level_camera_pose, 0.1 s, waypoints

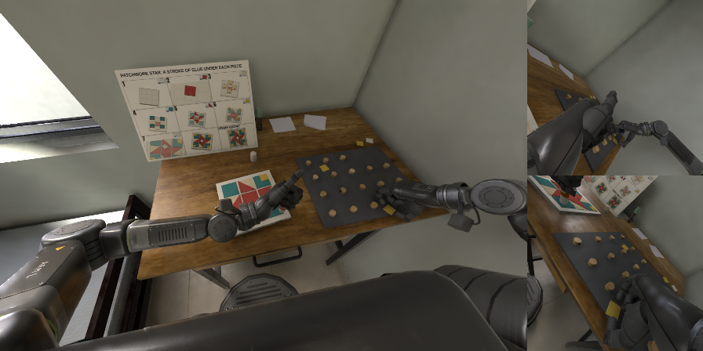R 380 487 248, -4 100 -3, -59 0 81, 19, tips 17 23 107, 17 71 108, 6 43 74, -10 40 66, -21 39 59. L 116 376 211, 95 -6 -29, -29 13 -95, 0, tips 54 -100 78, 23 -47 56, 6 -37 54, -12 -35 50, -28 -38 61. Base. Head -10 52. Camera 1475, 0 79 62, 100 0 0
R595622312496600497441500581019t500500500i500500500m500500500r500500500l500500500 L529594303595494471471513405000t500500500i500500500m500500500r500500500l500500500 B500500500 E500500

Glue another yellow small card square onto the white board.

R595623312497600499442499582015t500504500i500496500m500499499 L529594303595495470471513405000i500498500m500496500r500498498l499498498 E500499
